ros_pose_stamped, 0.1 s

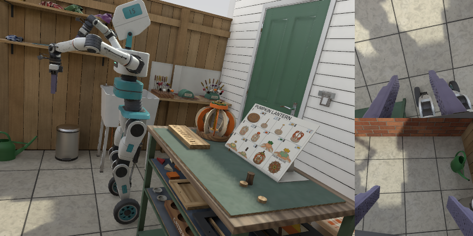R 441 -251 402, 49 -9 -87, -17 -99 0, 128. L 525 143 133, 0 0 -100, -4 -100 0, 57. Base. Camera 390 1859 459, -38 -89 -24, -92 35 16
right_pose: {position: {x: 0.4412, y: -0.2510, z: 0.4017}, orientation: {x: 0.962, y: -0.082, z: 0.259, w: 0.024}}
right_gripper: {position: 0.1280}
left_pose: {position: {x: 0.5252, y: 0.1425, z: 0.1331}, orientation: {x: -1.000, y: 0.018, z: -0.001, w: 0.000}}
left_gripper: {position: 0.0572}
base: {forward: 0.0000, left: 0.0000, turn_left: 0.000}

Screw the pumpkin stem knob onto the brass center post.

right_pose: {position: {x: 0.4421, y: -0.2506, z: 0.4014}, orientation: {x: 0.962, y: -0.082, z: 0.258, w: 0.024}}
left_pose: {position: {x: 0.5256, y: 0.1426, z: 0.1328}, orientation: {x: -1.000, y: 0.018, z: 0.000, w: 0.000}}
base: {forward: 0.0357, left: 0.0017, turn_left: 0.076}
